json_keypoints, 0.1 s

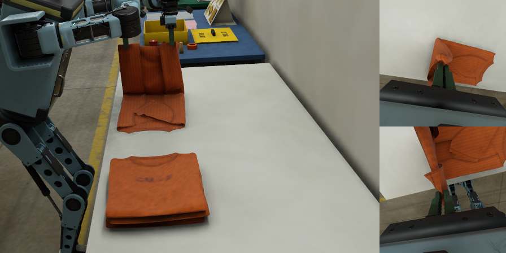R 326 145 1058, 0 1 -100, 0 -100 -1, 8. L 524 144 1060, 0 -1 -100, 0 -100 1, 3. Base. Camera 532 -1890 1584, 3 91 -41, 100 -4 -3
{"right": {"points": [326.1, 143.9, 1178.4, 326.4, 159.2, 1058.5, 326.5, 131.0, 1058.3]}, "left": {"points": [524.1, 144.8, 1180.0, 524.1, 132.2, 1060.1, 524.1, 155.0, 1059.9]}, "base": [0.0, 0.0, 0.000]}

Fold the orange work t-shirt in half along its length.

{"right": {"points": [326.2, 144.5, 1178.4, 326.4, 159.2, 1058.5, 326.6, 132.0, 1058.3]}, "left": {"points": [524.2, 145.5, 1179.9, 524.2, 133.7, 1060.1, 524.2, 154.4, 1059.8]}, "base": [0.0, -25.9, 0.000]}
